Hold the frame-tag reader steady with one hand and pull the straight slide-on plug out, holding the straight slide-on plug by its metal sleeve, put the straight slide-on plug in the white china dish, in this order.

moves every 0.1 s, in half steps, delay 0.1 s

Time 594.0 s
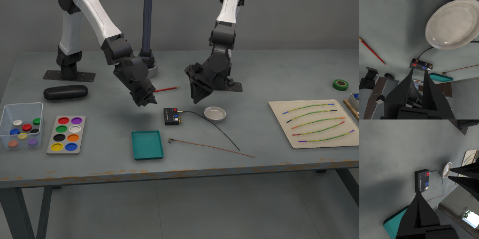C538 R499702531567574506569435531000 L526703536440580491518502402027

R535512509499492485500 L480518503494518506500
R519510506501494491500 L484512501498512505500
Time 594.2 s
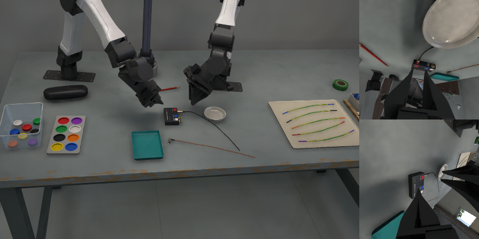C538 R502703532570571506566432533000 L524704536439579492513501401027

R508508504 L490508501499506503500
hold
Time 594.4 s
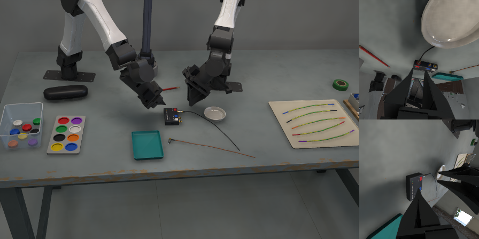C538 R503703532571570507564431533000 L523705536438578493511500401027

R503504503
hold
hold
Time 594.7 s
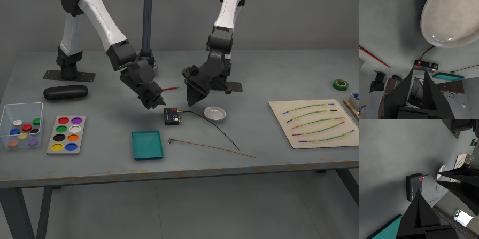C538 R503703532571570508565431533000 L523705536438578493511500401027

R510514503501498497500 L496506501
R523530505505496496500 L491514499500502500500
